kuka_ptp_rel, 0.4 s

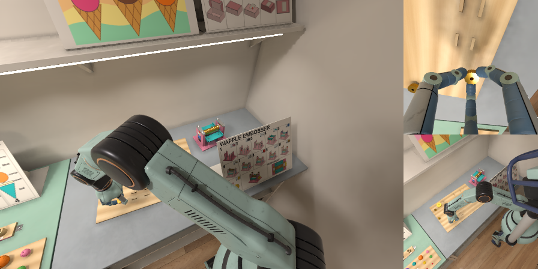R joints -43 51 83 -4 43 -113, 425 407 63, 1 0 -100, -94 35 -1, 20, tips 0 -16 146, 16 9 146, -16 10 146. Torso joints 322. Base. Camera 41 178 754, 63 -28 -72, -40 -91 0

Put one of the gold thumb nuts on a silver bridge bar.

PTP_REL {A1 -0.06, A2 -1.49, A3 0.20, A4 0.09, A5 1.29, A6 -0.06}
GRIP(5.1)
